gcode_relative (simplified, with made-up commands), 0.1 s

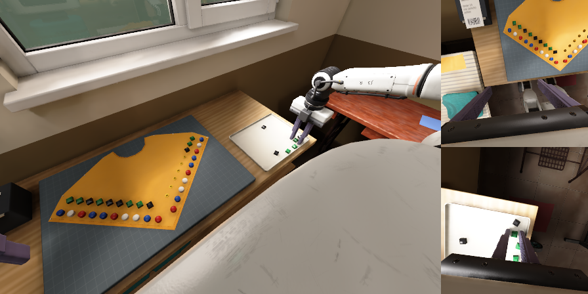R 323 -591 818, 0 0 -100, -100 -4 0, 26. L 340 230 1040, 0 0 -100, 0 -100 0, 128. Base. Camera 132 -47 1322, 52 -39 -76, -60 -80 0

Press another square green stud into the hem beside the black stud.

T1 G91 G1 X0.0 Y0.0 Z0.0 A0.0 B0.0 C0.0 S0.0
